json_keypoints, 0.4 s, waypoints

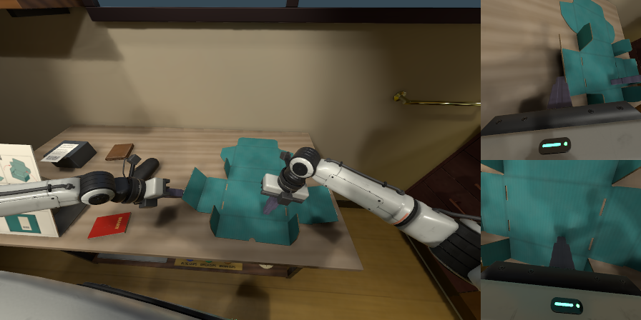R 441 -18 16, -3 24 -97, 10 -97 -24, 0. L 424 273 49, 52 -41 -75, 9 -85 52, 0. Base. Head 12 45. Camera 149 17 546, 69 15 -71, 21 -98 0
{"right": {"points": [444.5, -46.4, 132.2, 440.3, -8.0, 18.1, 442.3, -27.3, 13.3]}, "left": {"points": [362.0, 322.3, 138.9, 424.7, 264.3, 54.0, 423.0, 281.3, 43.5]}, "base": [0.0, 0.0, 0.000], "head": [0.209, 0.785]}

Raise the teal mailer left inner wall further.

{"right": {"points": [444.6, -46.7, 126.5, 440.3, -8.2, 12.5, 442.3, -27.5, 7.6]}, "left": {"points": [368.3, 274.3, 191.3, 430.5, 215.9, 106.3, 428.7, 232.7, 95.8]}, "head": [0.208, 0.784]}
